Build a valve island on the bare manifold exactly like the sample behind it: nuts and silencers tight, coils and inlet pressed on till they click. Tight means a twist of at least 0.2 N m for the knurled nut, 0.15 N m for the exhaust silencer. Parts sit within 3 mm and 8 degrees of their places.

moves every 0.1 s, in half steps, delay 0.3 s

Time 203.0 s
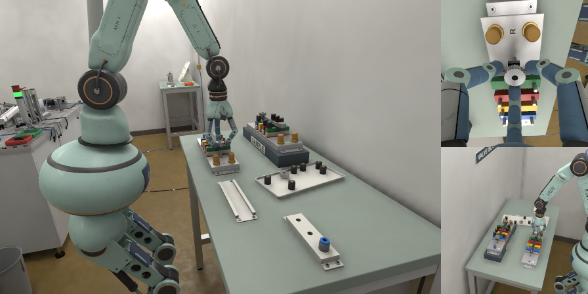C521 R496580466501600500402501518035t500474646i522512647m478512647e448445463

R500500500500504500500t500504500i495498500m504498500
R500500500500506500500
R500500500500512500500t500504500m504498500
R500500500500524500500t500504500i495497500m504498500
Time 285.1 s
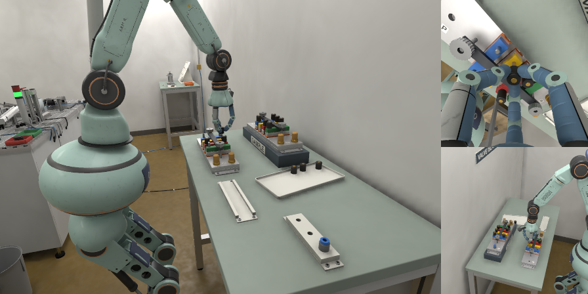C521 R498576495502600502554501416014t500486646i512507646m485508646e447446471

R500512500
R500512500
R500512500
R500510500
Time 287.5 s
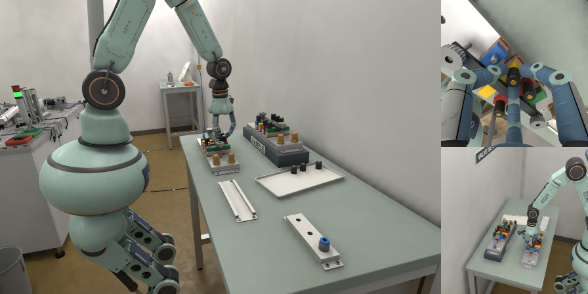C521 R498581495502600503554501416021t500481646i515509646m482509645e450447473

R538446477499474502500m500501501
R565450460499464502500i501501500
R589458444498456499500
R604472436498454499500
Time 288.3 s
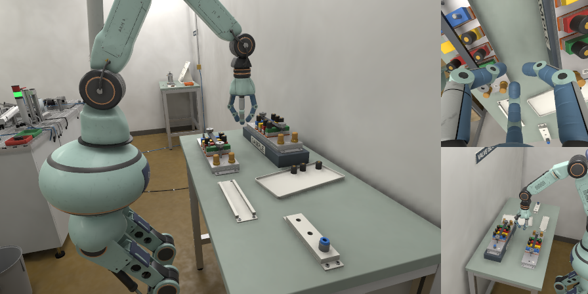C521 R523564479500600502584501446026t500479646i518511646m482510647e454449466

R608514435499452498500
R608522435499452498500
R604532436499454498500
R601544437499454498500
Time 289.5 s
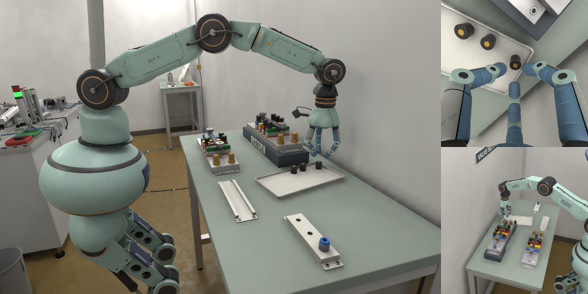C521 R576587446500600500593500537026t500479646i518511646m482510647e494496453

hold
R499502502t500497501i503501500m498502500
R499506502501500498500
R499510502m498501500
R499510502t500499500
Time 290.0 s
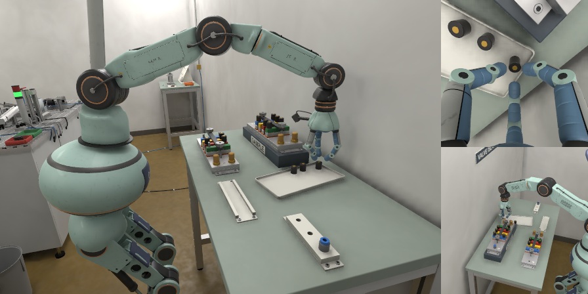C521 R576588446500600499593500538026t500479646i518511646m482510647e494496453

R498512501
R500512500
R501512498
R500512500
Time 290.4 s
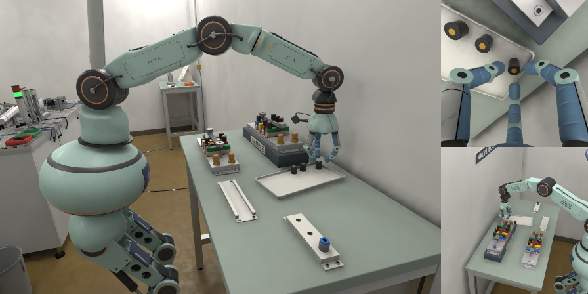C521 R576590447501600500593499538031t500476647i520512646m480512647e494496453

R500512500
R500512500
R500508500
R500504500
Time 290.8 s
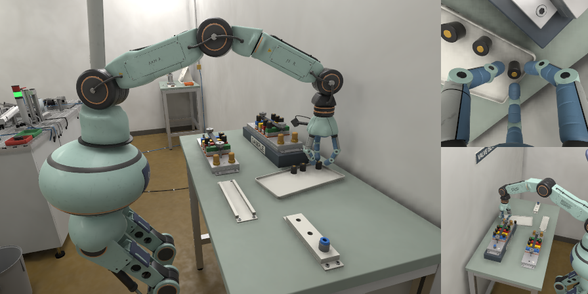C521 R576593447501600500593499538031t500476647i521512646m480512647e495498453

hold
hold
hold
Rt500505500i496498500m505497500
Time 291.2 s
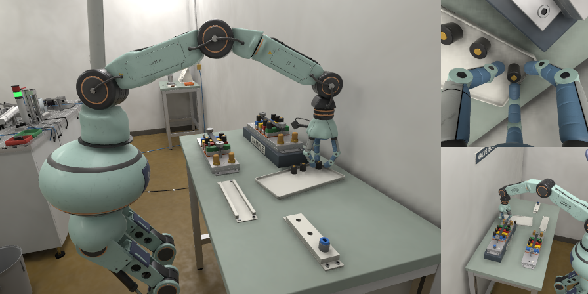C521 R576595447501600500593499538031t500476647i521512646m480512647e495499453

hold
Rt500505500i496498500m505497500
Rt500506500i496498500m505497500
Rt500505500i496498500m505497500
Rt500506500i496497500m505497500
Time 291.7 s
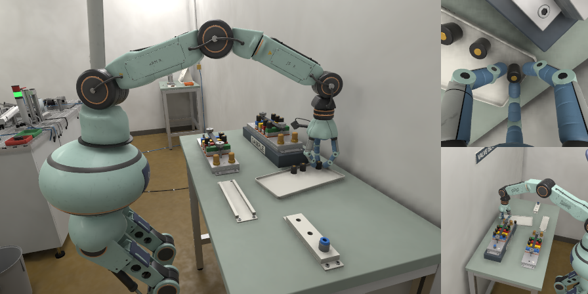C521 R576594447501600500593499538022t500481647i517510647m484509647e495499453

Rt500500499i498499500m501499499
Rt500508496i492495495m510494494
Rt500515492i483490489m518489488
Rt500517491i481489487m521488486
Rt500514493i485492491m516490490
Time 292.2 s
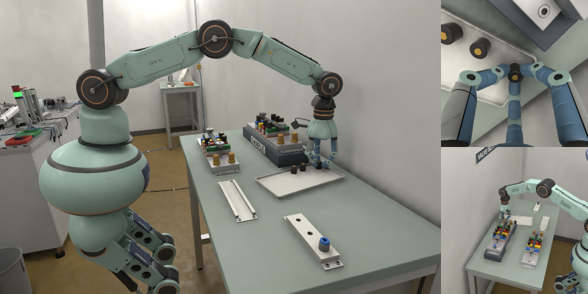C521 R576594447501600500593499538017t500484647i515509647m486508648e495498453

Ri485492492
Rt500513494
hold
hold
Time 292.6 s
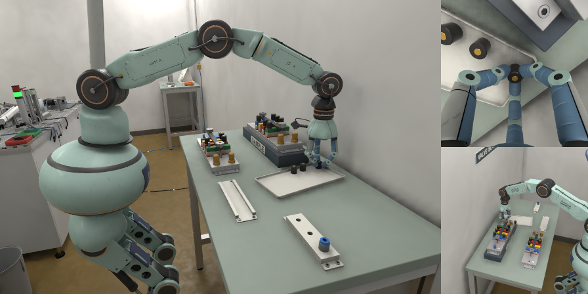C521 R576595447501600500593499538014t500485646i514508646m488508646e495499453

R500494500
R498484499
R491460504500504500500
R477436506500508500500
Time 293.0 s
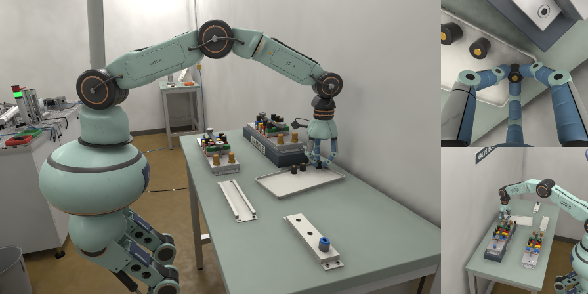C521 R576594447501600500593499538014t500485646i514508646m488508646e495498453

R450422515500512500500
R423422522500516500500t500514493i483492491m516488490
R404432529500518500500
R393446532501518502500t500516492i481491489m518487488
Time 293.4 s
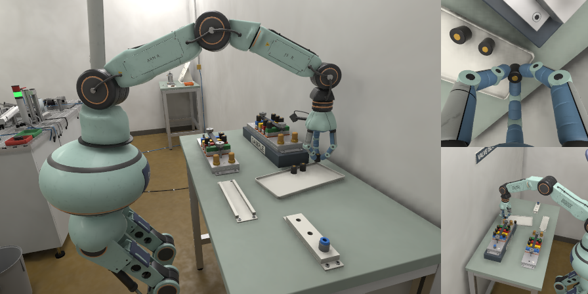C521 R573584448502600500594499534014t500485646i514508646m488508646e489485454

R386460534501518502500t500518490i479489487m520486486
R382468535499518502500i478488486m521485485
R380478534499516502500
R379484536501516502500
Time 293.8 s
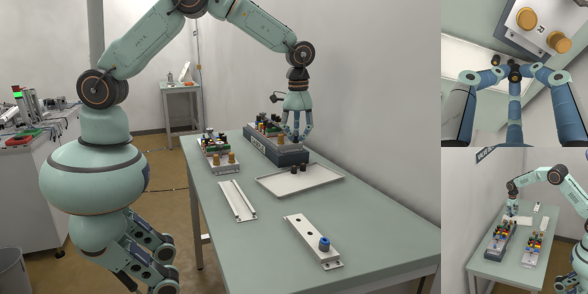C521 R552571454502600500598498521014t500486646i513508646m488508646e472462458

R379490536501518502500
R379496536501518504500
R380502534501518504500
R382508535499518502500
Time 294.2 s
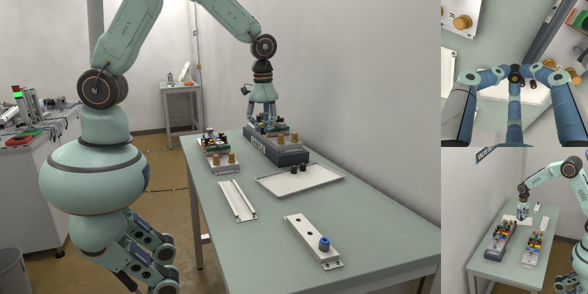C521 R526566461503600500600497509013t500486646i513508646m487507646e453448461

R388518535499516502500
R399528532501514502500
R425536522501512502500
R455538512501510502500
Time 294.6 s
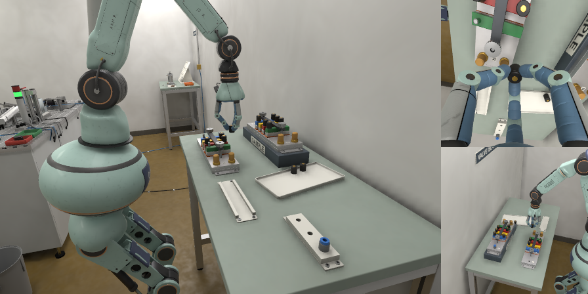C521 R500567469502600499600498495013t500486646i513508646m487507646e438441462

R480528505t500516492i482490489m518487488
R495512503t500513494i485492492m515489491
R500504500500500500500
Rt500513493
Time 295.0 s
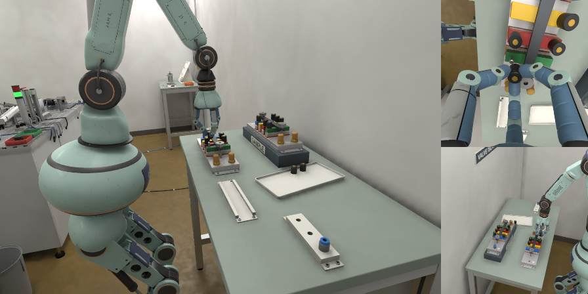C521 R486575473501600500599499487013t500486646i513508646m487507646e437440463

R500500500
hold
hold
R500502500501500502500
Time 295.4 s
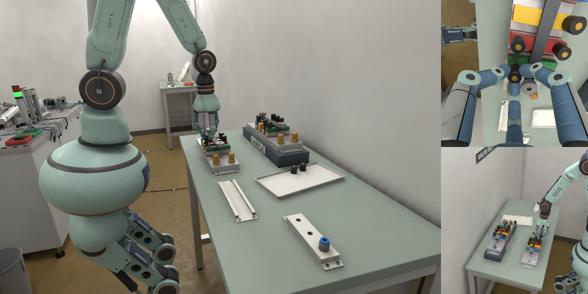C521 R486576473501600500599499487014t500485646i513508646m487507646e437441464

R501504498502500507500
R501506498
R501510498
R500510500
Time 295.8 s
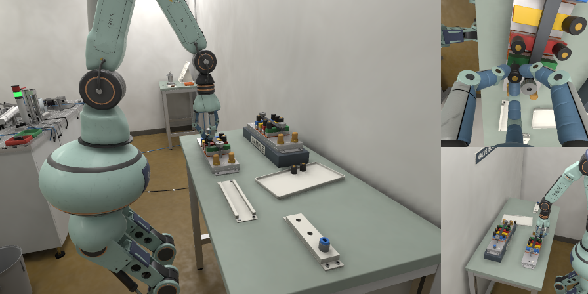C521 R485576473500600500599500487014t500485646i513508646m487507647e439441464

R500510500
R500512500
R500512500
R500510500
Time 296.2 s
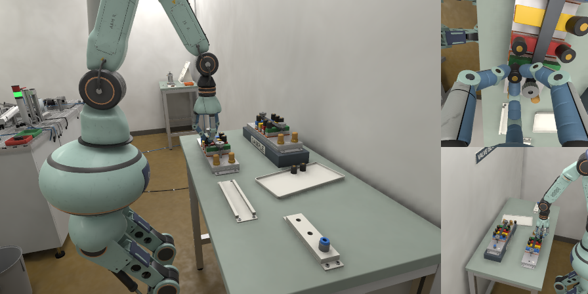C521 R485578473498600501599502487014t500485646i513508646m487507647e441442464

R500510500
R500512500
R500512500
R500512500t500514493i484491491m516488490
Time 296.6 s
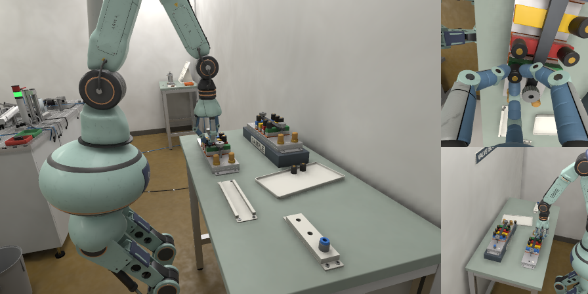C521 R486581473498600501599502487014t500485646i513508646m487507647e443443464

R498516499t500516492i482490489m518487488
R498520499t500517491i481488488m521486487
R500518500t500518490i480488487m522487486
R500498500m524488485
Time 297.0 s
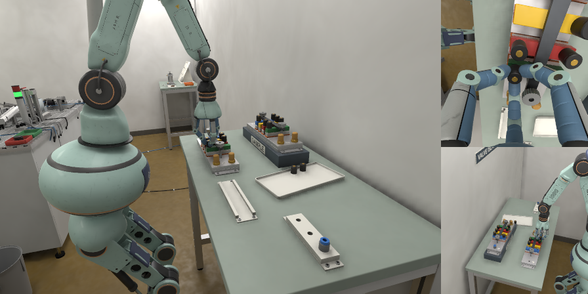C521 R486582473498600501599502487014t500486646i513508646m487507646e445444465

hold
hold
hold
hold
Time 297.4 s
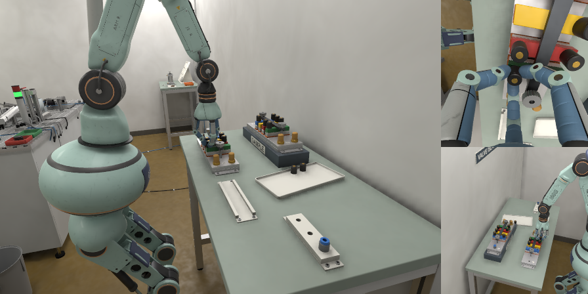C521 R485582473498600501599502487013t500486646i512508645m486506646e445444465

hold
R500498500t500510495i488492493m514493492
Rt500501500i499499500m501499500
R500496500t500498500i502501500m498501500
R500492500t500496500i503502500m497502500
R500478500i503502499m497502499
R503460497
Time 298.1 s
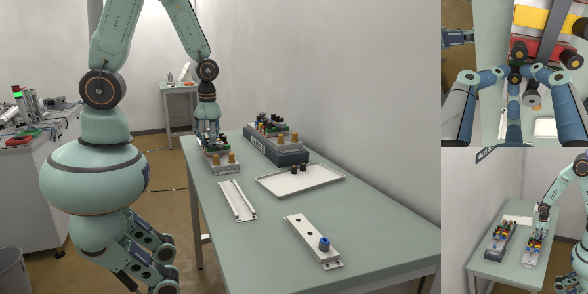C521 R485582473498600501599502487017t500484647i514509646m485507647e444443465

R520452489500498500500t500499500i501500500m498502500
R541454481500496500500t500498500i501500501
R569466470498492499500
R593476458498490499500i501500501m500501500
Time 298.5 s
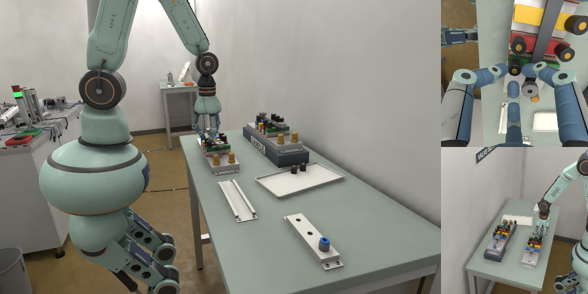C521 R487574472498600501599502488023t500481646i517511645m482509646e438441463

R604488451500490500500
R607496447501490498500
R606504449499490498500
R608510450499490498500
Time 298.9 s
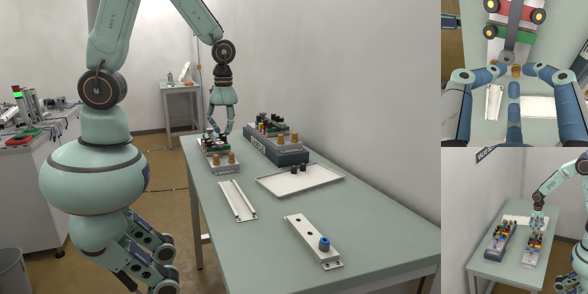C521 R505568463498600501600502494025t500480646i518511646m482510646e445444461

R606518451499490498500
R606526449499490498500
R603536453499490496500
R598544455499490496500
